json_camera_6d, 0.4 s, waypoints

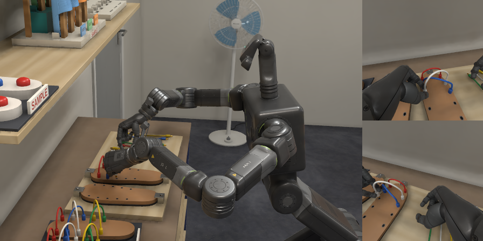R -207 102 1971, -7 99 -11, -99 -6 9, 10, tips 15 29 124, 15 65 126, 6 43 74, -10 40 66, -21 39 59. L -232 171 1816, -13 55 82, 99 11 8, 1, tips 13 -33 126, 16 -55 126, 7 -44 66, -10 -42 59, -22 -41 53. Base. Camera 911, 3 -93 -37
{"right": {"position": [-0.207, 0.102, 1.971], "rotation": [-0.078, -0.119, -0.990, -0.994, -0.062, 0.086], "gripper": 0.010, "thumb": [0.015, 0.029, 0.124], "index": [0.015, 0.065, 0.126], "middle": [0.006, 0.043, 0.074], "ring": [-0.010, 0.040, 0.066], "little": [-0.021, 0.039, 0.059]}, "left": {"position": [-0.232, 0.171, 1.816], "rotation": [0.047, -0.825, 0.563, 0.990, 0.114, 0.084], "gripper": 0.001, "thumb": [0.013, -0.033, 0.126], "index": [0.016, -0.055, 0.126], "middle": [0.007, -0.044, 0.066], "ring": [-0.010, -0.042, 0.059], "little": [-0.022, -0.041, 0.053]}, "base": [0.000, 0.000, 0.000]}

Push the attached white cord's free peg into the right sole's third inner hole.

{"right": {"position": [-0.207, 0.102, 1.972], "rotation": [-0.078, -0.119, -0.990, -0.994, -0.062, 0.086], "gripper": 0.010, "thumb": [0.014, 0.029, 0.124], "index": [0.015, 0.064, 0.125], "middle": [0.006, 0.044, 0.074], "ring": [-0.010, 0.040, 0.066], "little": [-0.021, 0.040, 0.059]}, "left": {"position": [-0.229, 0.175, 1.817], "rotation": [0.047, -0.825, 0.563, 0.990, 0.114, 0.084], "gripper": 0.000, "thumb": [0.015, -0.045, 0.123], "index": [0.017, -0.044, 0.123], "middle": [0.007, -0.044, 0.067], "ring": [-0.010, -0.041, 0.060], "little": [-0.021, -0.040, 0.054]}, "base": [0.000, 0.000, 0.000]}
